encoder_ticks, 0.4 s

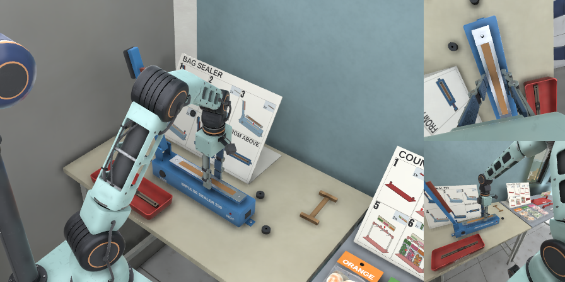R joints 20 27 28 106 -16 51 -71, 498 24 93, 0 0 -100, -100 5 0, 37. Torso joints 286. Base. Camera -425 -657 1143, 63 47 -62, 61 -80 1
2273,2355,2371,3253,1866,2629,1239,37,286,0,0,2048

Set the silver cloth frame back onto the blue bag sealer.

2270,2364,2366,3258,1860,2614,1244,28,286,0,0,2048
